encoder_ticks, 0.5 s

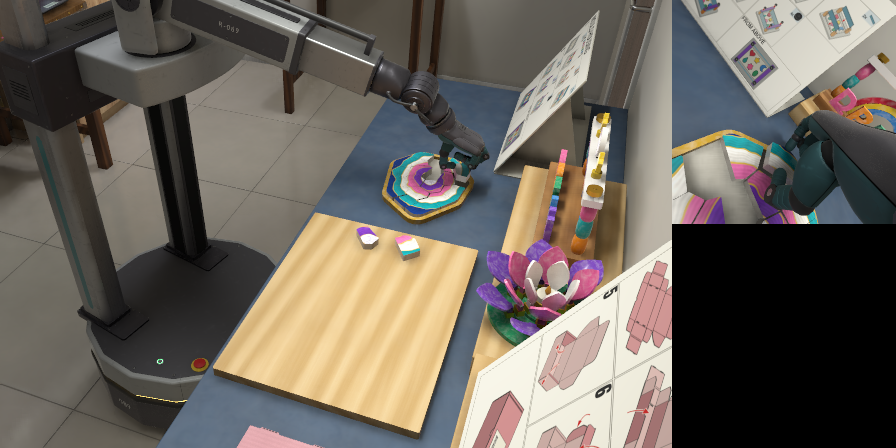R joints -18 74 132 15 -39 -24, 695 252 841, 0 0 -100, 84 55 0, 10, tips 18 26 104, 17 70 105, 7 32 70, -8 29 64, -17 31 56. Torso joints 709. Base. Camera 1160 -957 1682, -44 65 -62, 83 56 0
1847,2891,132,2215,1605,1773,10,18,26,104,17,70,105,7,32,70,-8,29,64,-17,31,56,709,0,0,2048

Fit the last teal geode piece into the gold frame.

1849,2886,132,2230,1612,1758,0,18,33,102,19,63,103,7,32,70,-8,29,62,-17,31,58,710,0,0,2048
